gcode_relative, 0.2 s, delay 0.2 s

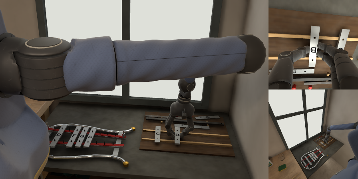R 684 -593 34, -1 8 -100, -3 100 8, 19, tips 0 -21 176, 15 21 178, -15 21 178. Base. Camera -580 -538 827, 90 11 -41, 13 -99 2

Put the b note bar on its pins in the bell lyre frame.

G91 G1 X-8.1 Y27.5 Z31.0 A1.0 B0.2 C0.0 S4.3
M100 (thumb) 0.0 -1.3 0.5
